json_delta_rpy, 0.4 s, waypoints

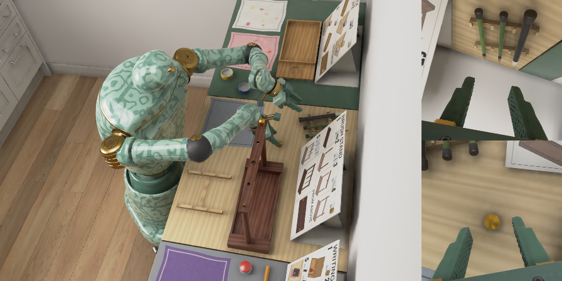R 546 189 61, 39 30 -87, 61 -79 0, 49. L 597 306 165, 67 27 -69, -40 92 -3, 42. Base. Camera 1033 -888 1627, -37 49 -79, 87 47 -12

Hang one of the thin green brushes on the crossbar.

{"right": {"position": {"x": 10.6, "y": 10.0, "z": -42.0}, "rotation": {"roll": 0.1, "pitch": -0.2, "yaw": 0.0}}, "left": {"position": {"x": 0.0, "y": -0.3, "z": 0.2}}, "base": {"forward": 0.3, "left": -0.1, "turn_left": 0.0}}
